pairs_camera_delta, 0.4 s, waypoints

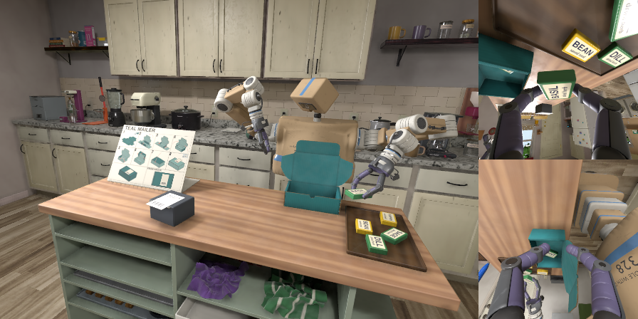R 123 -43 1141, 30 94 15, 31 -25 92, 25, tips 0 -21 146, 0 21 146. L 437 117 917, -62 78 7, 22 26 -94, 43, tips 0 29 146, 0 -30 146. Base. Camera 468, 3 -96 -27

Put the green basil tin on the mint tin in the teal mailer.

R: position x=+0 y=+0 z=+0 grip=+1 thumb thumb_x=+0 thumb_y=-1 thumb_z=+0 index index_x=+0 index_y=+0 index_z=+0 | L: position x=-69 y=-14 z=+125 rotation rx=-0.8 ry=+26.6 rz=+7.3 grip=-14 thumb thumb_x=+0 thumb_y=-22 thumb_z=-7 index index_x=+0 index_y=+33 index_z=-12 | base forward=+0 left=+0 turn_left=+0.0
